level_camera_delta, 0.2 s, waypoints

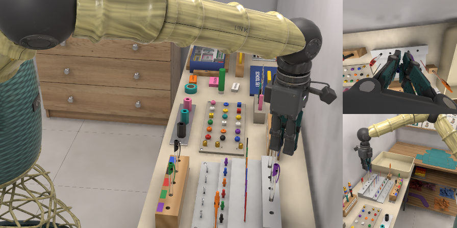R 235 571 818, 1 100 0, -51 1 -86, 9. Camera 744, 0 52 85, 100 0 0

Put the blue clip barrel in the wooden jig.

R494448503500499500491
